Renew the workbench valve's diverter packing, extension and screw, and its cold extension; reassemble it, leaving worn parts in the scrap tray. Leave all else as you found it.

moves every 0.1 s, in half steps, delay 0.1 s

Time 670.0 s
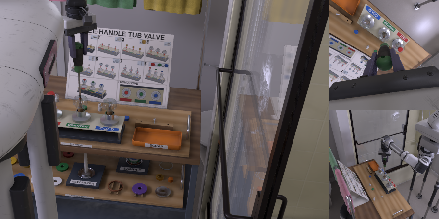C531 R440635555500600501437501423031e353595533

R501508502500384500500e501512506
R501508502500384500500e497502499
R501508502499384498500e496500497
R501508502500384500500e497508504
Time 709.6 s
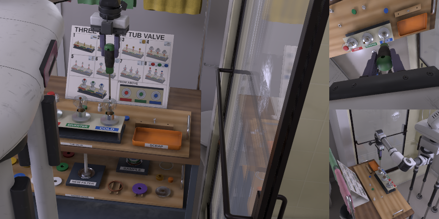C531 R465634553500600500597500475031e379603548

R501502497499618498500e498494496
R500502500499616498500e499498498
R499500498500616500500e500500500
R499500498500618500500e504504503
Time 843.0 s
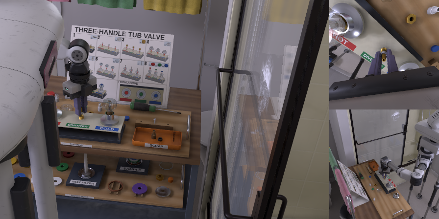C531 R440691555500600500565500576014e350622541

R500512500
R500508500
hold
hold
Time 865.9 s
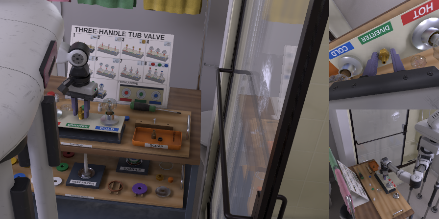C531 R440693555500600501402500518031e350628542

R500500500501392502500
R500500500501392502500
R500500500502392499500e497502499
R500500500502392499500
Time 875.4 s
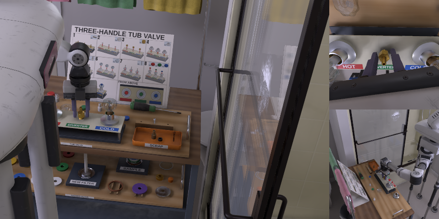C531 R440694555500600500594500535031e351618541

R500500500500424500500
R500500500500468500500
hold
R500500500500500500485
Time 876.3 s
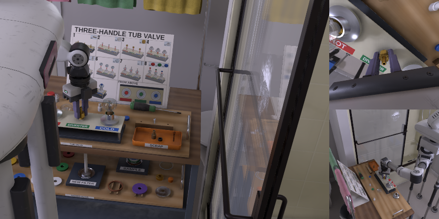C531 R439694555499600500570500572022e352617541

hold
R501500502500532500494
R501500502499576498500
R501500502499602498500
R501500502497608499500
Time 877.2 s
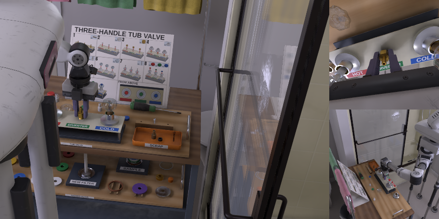C531 R440694555500600501597500474021e351621542

R498500501498608501500
R498500501498608501500
R498500501498608501500
R498500501498608501500
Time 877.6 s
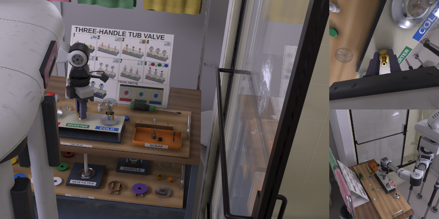C531 R440694555500600501539501408021e350623542

R498500501496608502500
R498500501496608502500
R499500503498608501500
R497500504498608501500
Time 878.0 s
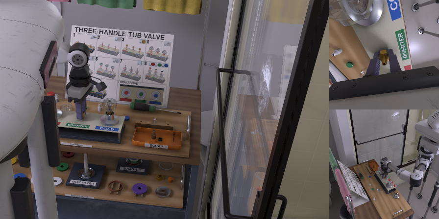C531 R440694555500600501460501408021e350625542

R497500504498608501500
R497500504498608501500
R499500503498608501500
R499500503498608501500
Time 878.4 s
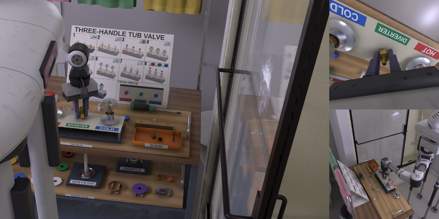C531 R440694555500600501410501456021e350626542

R500500504498608501500
R500500504498608501500
R500500504498608501500
R500500504498608501500
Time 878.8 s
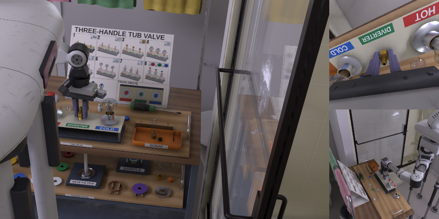C531 R440694555501600501406500534021e350627542

R500500504498608501500
R500500504500606500500
R502500504500576500500
R502500504500532500500
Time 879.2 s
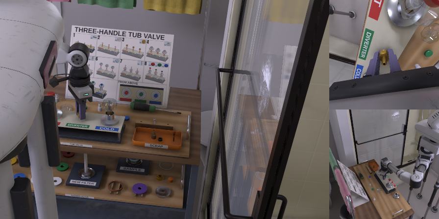C531 R439694555500600500459500591021e350628542

hold
R502500504500500500500
hold
R500500500500500500500
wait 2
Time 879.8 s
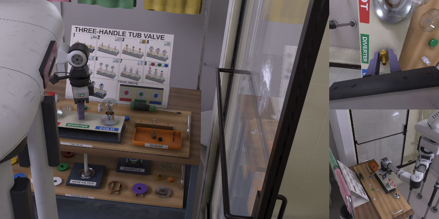C531 R439694555500600500473500596021e350628542

hold
hold
R500500500500500500510
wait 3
R501500502500474500500
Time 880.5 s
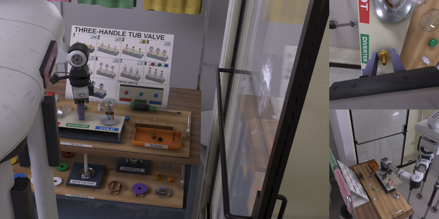C531 R439694555500600500473500596031e350628542

R501500502500432500500
R501500502501404502500
R501500502501394502500
R500500500502392499500e502498499
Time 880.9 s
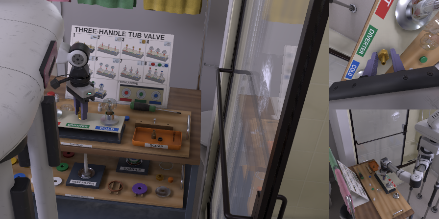C531 R440694555499600500429499570031e350627542

R500500500502392499500
R500500500500392500500
R500500500500392500500
R500500500503392501500e503498501
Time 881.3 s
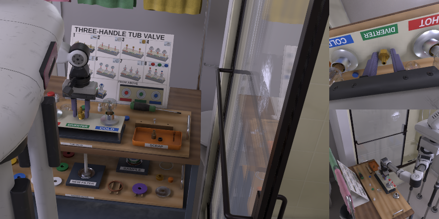C531 R440694555500600500400500497031e350626542

R500500500503392501500
R500500500500392500500
R500500500500392500500
R500500500502392499500
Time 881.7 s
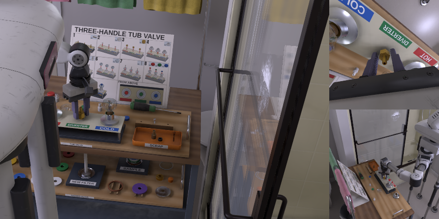C531 R440694555499600500441500419031e351624542

R500500500502392499500
R500500500500392500500e500496500
R500500500500392500500
R500500500503392501500
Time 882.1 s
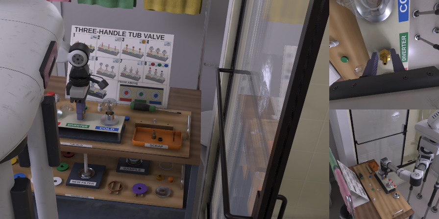C531 R440694555500600500507500400031e351623542

R500500500503392501500
R500500500500392500500e500498500
R500500500500392500500
R500500500502392499500
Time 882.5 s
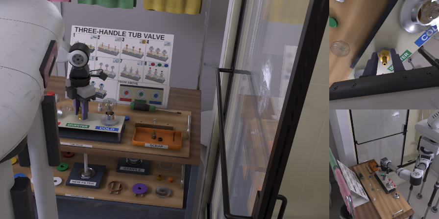C531 R440694555500600500577500436031e351621542

R500500500503392501500
R500498500501392502500
R500500500500392500500
R500500500502392499500
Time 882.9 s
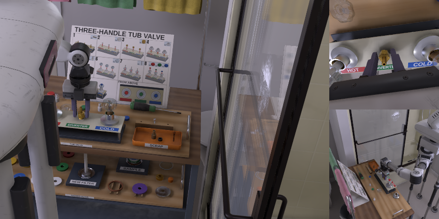C531 R440694555499600500599501511031e351618542

R500500500503392501500e502492499
R500500500500416500500
R500500500500458500500
hold
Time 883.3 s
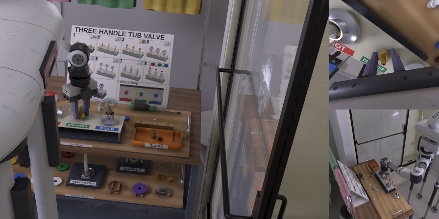C531 R440694555500600500571500571031e352617541

hold
R502500499500500500485
hold
R500500500
hold
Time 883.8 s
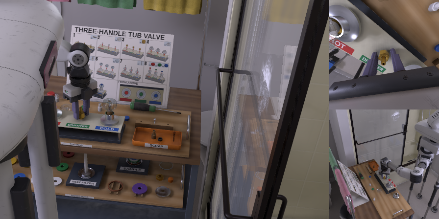C531 R440694555499600500569500572023e352616541

hold
hold
R501500502500524500494
R501500502499566498500
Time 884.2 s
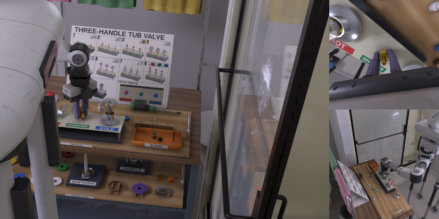C531 R440694555499600500571500571021e352616541

R501500502499596498500
R501500502497606499500
R501500502497606499500
R501500502498606501500
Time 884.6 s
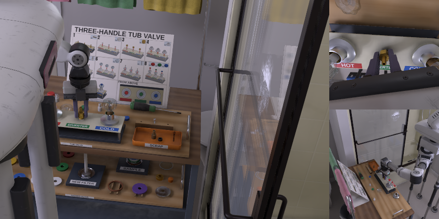C531 R440694555500600501600500500021e351619541

R501500502498608501500
R499500503498608501500
R498500501498608501500
R498500501498608501500
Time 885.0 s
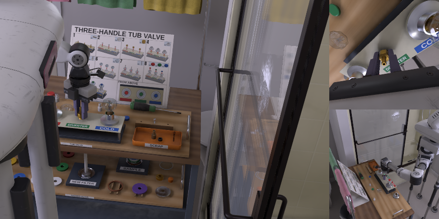C531 R440694555500600501570501429021e351621542

R499500503498606501500
R499500503498606501500
R499500503498606501500
R499500503498606501500
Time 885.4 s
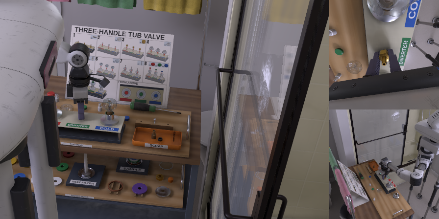C531 R440694555500600501509501400021e350622542

R499500503498582501500
R499500503498540501500
hold
hold
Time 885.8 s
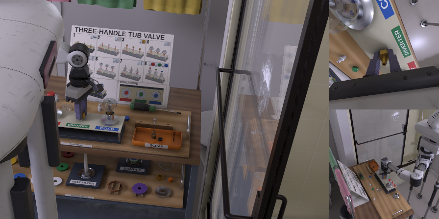C531 R440694555500600501462501407021e350623542

R499500503498518501500
R499500503498534501500
R499500503498540501500
R499500503498540501500
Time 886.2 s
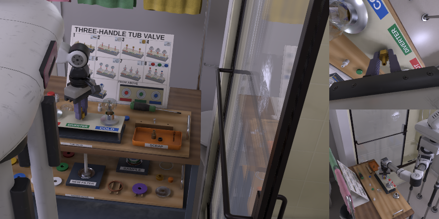C531 R440694555500600501445501417021e350624542

R499500503498542501500
R499500503498542501500
R499500503498542501500
R499500503498540501500
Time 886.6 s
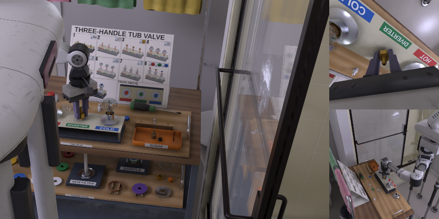C531 R440694555500600501422501438021e350624542

R499500503498540501500
R499500503498542501500
R499500503498542501500
R499500503498540501500
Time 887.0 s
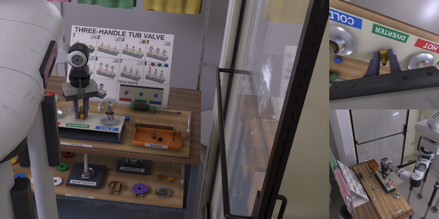C531 R440694555500600501408501461021e350625542

R499500503498540501500
R499500503498540501500
R499500503498532501500
R500500500500486500500
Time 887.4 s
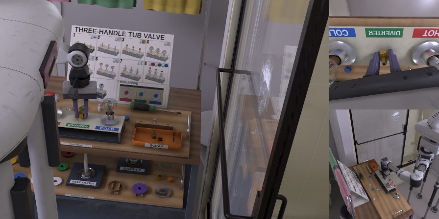C531 R440694555500600500400500490021e350626542

hold
hold
hold
hold
R500500500500506500500
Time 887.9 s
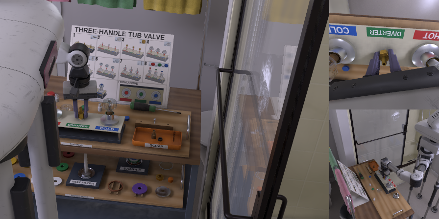C531 R440694555500600500402500480021e350625542

R500500500500514500500
R500500500500518500500
R500500500500520500500
R500500500500520500500
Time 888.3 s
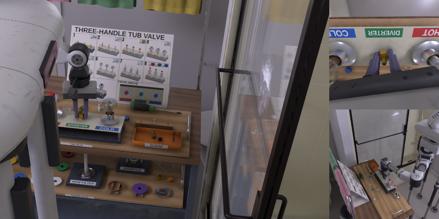C531 R440694555500600500400500490021e350625542

R500500500500518500500
R500500500500512500500
hold
hold
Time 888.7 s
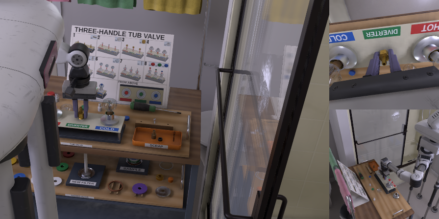C531 R440694555501600500400501498021e350626542

R500500500500504500510
hold
hold
hold
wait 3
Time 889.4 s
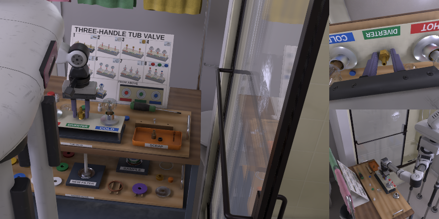C531 R440694555501600500400501499031e350626542

hold
R500476500
R500450500
R499424498
R496410497500500500503
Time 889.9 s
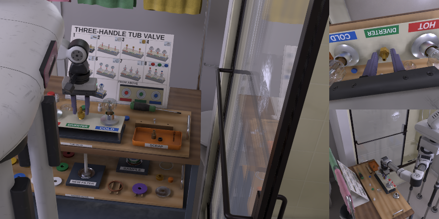C531 R440689555501600500400501499031e350623541

R479408499
R460416500500500500506
R433438500
R412464499500500500503
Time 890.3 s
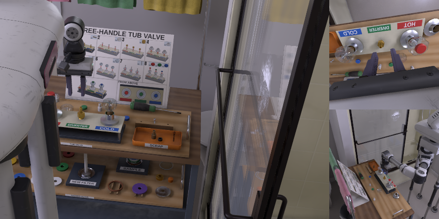C531 R435670555501600501400501499037e346614537

R402488499
R400502500498500501504
R399510498
R399512498499500503504
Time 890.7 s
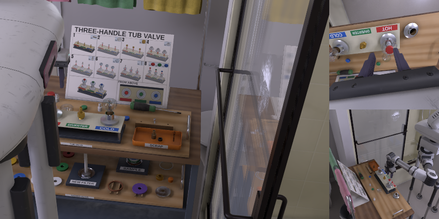C531 R415665555501600501400501499044e330615523

R403522498
R411536499500500500500
R428562500
R449580501
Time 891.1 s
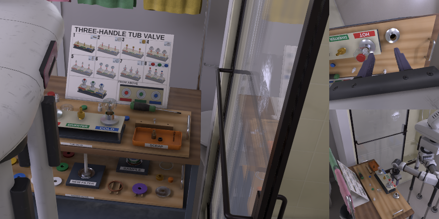C531 R394670555500600500400500499048e318622507

R471590501
R489588501
R498570501
R500548500
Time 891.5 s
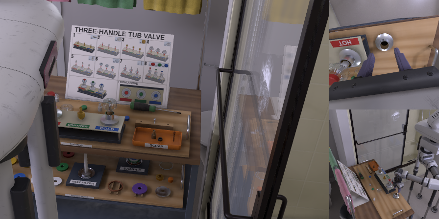C531 R387691555500600500400500499048e314634501

R500524500
R500508500
hold
hold
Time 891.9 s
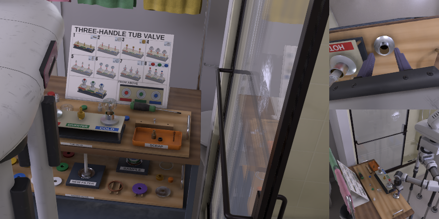C531 R387695555500600500400500499048e314635501

hold
R501520502
R499542503
R499546503
R500538500
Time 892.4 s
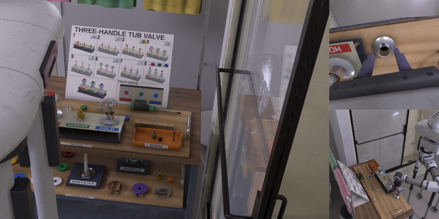C531 R387701556500600500400500499048e314638501

R500522500
hold
R500500500
R500500500500500500479
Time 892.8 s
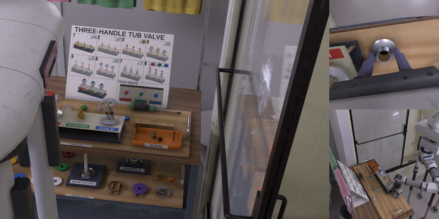C531 R387705556500600500400500499048e314640501

R500500500
hold
hold
hold
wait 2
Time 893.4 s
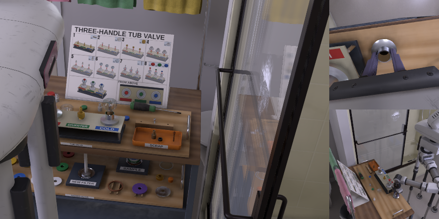C531 R387705556500600500400500499032e314640501

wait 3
R500474500
R500446500
R500420500
R500404500e499456498
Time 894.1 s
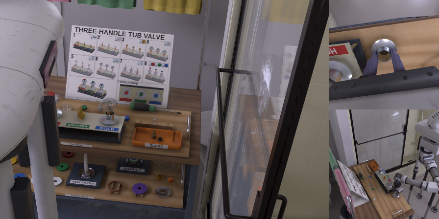C531 R387700556500600501400500499031e314637501

R502396499e503454501
R502394499e506450504
R506394499e507448505
R515400499
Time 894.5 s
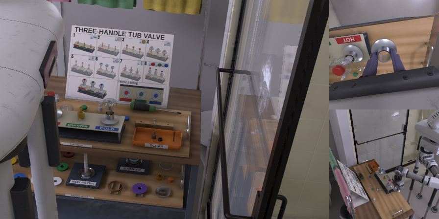C531 R387678556500600501400500499031e314626501

R543418501
R572440500
R592476501
R601506502
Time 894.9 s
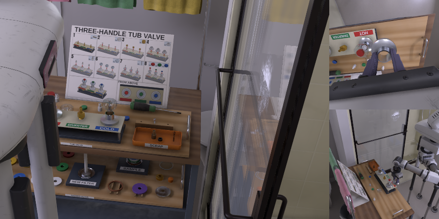C531 R396660555500600500400500499031e320616508

R603522501
R603524501500500500500
R603524501
R601528502
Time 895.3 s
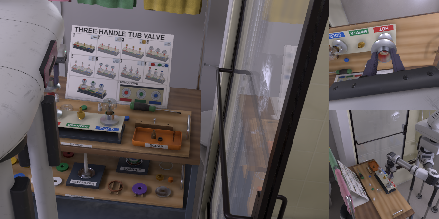C531 R418663555500600500400500499031e333612525

R589540501
R574550501
R545550500
R518544500
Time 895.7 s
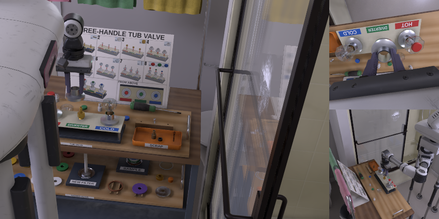C531 R437671555500600500400500499031e348613538

R503526501
R500508500
hold
hold
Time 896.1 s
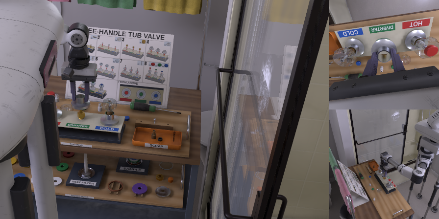C531 R440677555500600500400500499031e350616540

hold
R500502500
R500506500
R500510500
R499512503
R499510503
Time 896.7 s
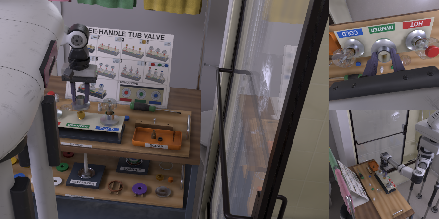C531 R440679555500600500400500499031e350617540

R500510500
R500512500
R500512500
R500510500
